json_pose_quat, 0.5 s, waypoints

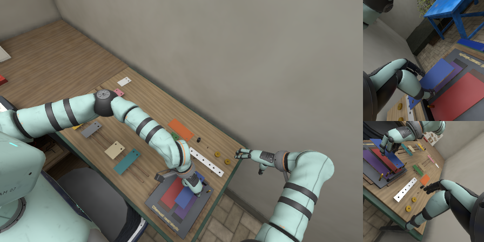R 554 -384 1025, 0 0 -100, 0 100 0, 81, tips 13 -10 103, 18 89 104, 3 90 105. L 361 -266 957, -1 -1 -100, 0 100 -1, 25, tips 13 -13 104, 13 -64 105, 5 -38 53. Base. Camera 220 -240 1599, 47 24 -85, 61 -79 11
{"right": {"position": [0.554, -0.384, 1.025], "rotation": [0.002, 0.001, 1.000, 0.000], "gripper": 0.081, "thumb": [0.013, -0.010, 0.103], "index": [0.018, 0.089, 0.104], "middle": [0.003, 0.090, 0.105]}, "left": {"position": [0.361, -0.266, 0.957], "rotation": [0.003, -0.002, -1.000, 0.004], "gripper": 0.025, "thumb": [0.013, -0.013, 0.104], "index": [0.013, -0.064, 0.105], "middle": [0.005, -0.038, 0.053]}, "base": [0.000, 0.000, 0.000]}

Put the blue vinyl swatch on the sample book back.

{"right": {"position": [0.554, -0.383, 1.025], "rotation": [0.001, 0.001, 1.000, 0.000]}, "left": {"position": [0.357, -0.293, 0.921], "rotation": [0.000, 0.000, -1.000, 0.008], "gripper": 0.010, "thumb": [0.014, -0.030, 0.102], "index": [0.015, -0.048, 0.102], "middle": [0.005, -0.037, 0.054]}}
